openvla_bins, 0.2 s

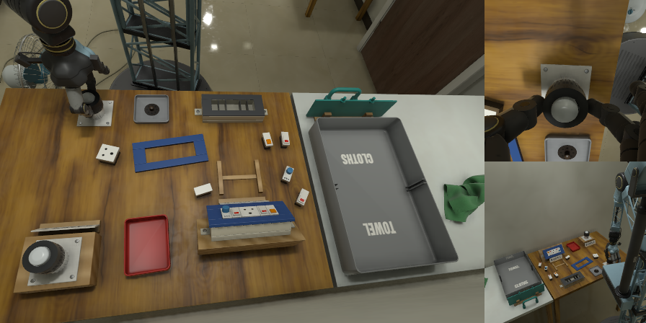R -413 -168 742, -16 43 89, -10 -90 42, 52, tips 0 -39 175, 30 95 176, 0 37 178, -30 105 172. Camera 719, 16 -43 -89

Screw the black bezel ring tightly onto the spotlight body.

128 128 127 128 128 128 66 128 113 132 128 128 128 128 150 135 128 126 130
